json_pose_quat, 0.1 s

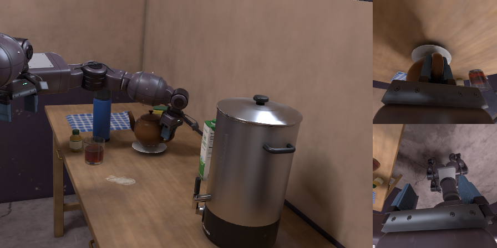R 452 83 1109, 0 0 -100, 0 -100 0, 94. L 680 684 892, -25 6 -97, -23 -97 0, 17. Camera 1237 -794 1506, -29 90 -33, 93 34 10
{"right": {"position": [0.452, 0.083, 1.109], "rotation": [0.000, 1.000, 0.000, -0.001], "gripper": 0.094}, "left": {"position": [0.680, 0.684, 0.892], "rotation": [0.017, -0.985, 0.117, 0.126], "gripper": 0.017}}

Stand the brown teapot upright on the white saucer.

{"right": {"position": [0.451, 0.083, 1.109]}, "left": {"position": [0.677, 0.685, 0.884], "rotation": [0.019, -0.983, 0.117, 0.138], "gripper": 0.000}}
